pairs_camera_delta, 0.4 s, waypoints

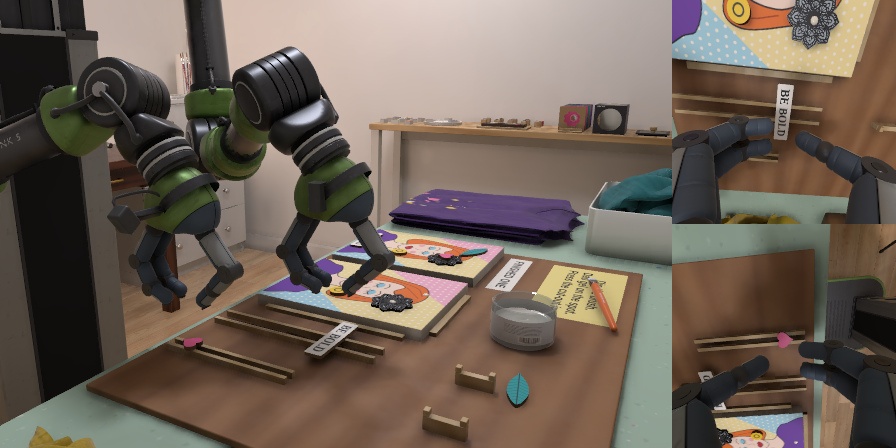R -164 89 660, 0 97 26, -87 -13 47, 29, tips 0 -23 129, 12 22 131, -12 23 130. L -2 77 672, 1 97 26, 87 12 -47, 21, tips 0 20 130, 12 -19 131, -12 -18 131. Base. Camera 1101, 0 -97 -25

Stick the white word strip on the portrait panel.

R: position x=+0 y=+0 z=+0 thumb thumb_x=+0 thumb_y=+1 thumb_z=+0 index index_x=+0 index_y=+1 index_z=+0 middle middle_x=+0 middle_y=+0 middle_z=+0 | L: position x=-5 y=+10 z=+2 rotation rx=+0.0 ry=+0.2 rz=+0.3 grip=+1 thumb thumb_x=+0 thumb_y=+0 thumb_z=+0 index index_x=+0 index_y=+0 index_z=+0 middle middle_x=+0 middle_y=+0 middle_z=+0 | base forward=+0 left=+0 turn_left=+0.0
